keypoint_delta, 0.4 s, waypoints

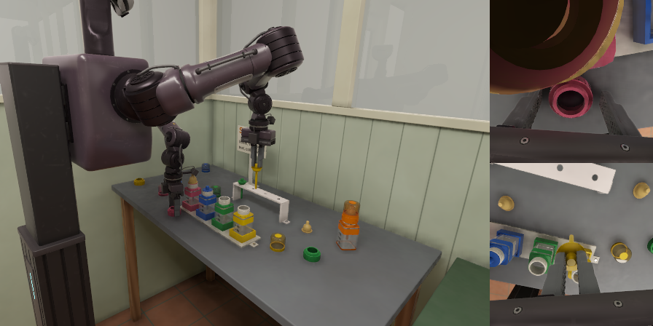R 53 279 983, 0 100 1, 88 0 -47, 13. L -259 498 1050, 0 100 0, 46 0 -89, 70. Base. Camera 518, 1 27 96, 100 -4 0

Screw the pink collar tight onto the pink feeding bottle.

R466508417503499497495499501 L500504500488499523511499477 B500500500
